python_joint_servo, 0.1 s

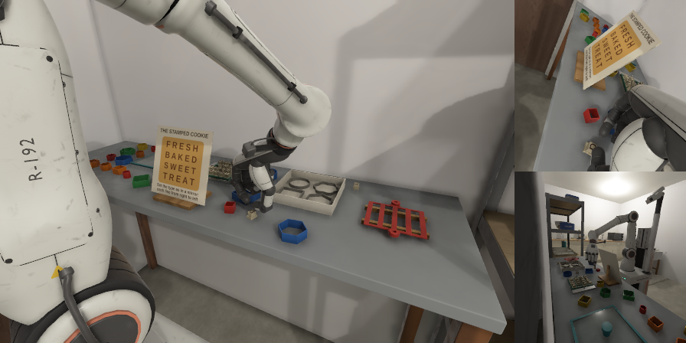R joints 17 -3 126 24 71 -127, 464 17 849, 1 0 -100, 40 92 0, 8, tips 24 46 154, 25 89 157, 9 62 105, -14 57 94, -30 55 85. Torso joints 355. Base. Camera -25 -268 1189, 81 44 -39, 47 -88 -2
arm.servo_j([0.301, -0.052, 2.200, 0.419, 1.240, -2.217])
arm.gripper.move(0.008)
arm.move_thumb(0.024, 0.046, 0.154)
arm.move_index(0.025, 0.089, 0.157)
arm.move_middle(0.009, 0.062, 0.105)
arm.move_ring(-0.014, 0.057, 0.094)
arm.move_little(-0.030, 0.055, 0.085)
torso.move(0.355)
base.move(0.000, 0.000, 0.000)

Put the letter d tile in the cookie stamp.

arm.servo_j([0.303, -0.038, 2.217, 0.443, 1.212, -2.235])
arm.gripper.move(0.005)
arm.move_thumb(0.024, 0.048, 0.153)
arm.move_index(0.025, 0.086, 0.156)
arm.move_middle(0.008, 0.062, 0.106)
arm.move_ring(-0.014, 0.057, 0.093)
arm.move_little(-0.030, 0.055, 0.084)
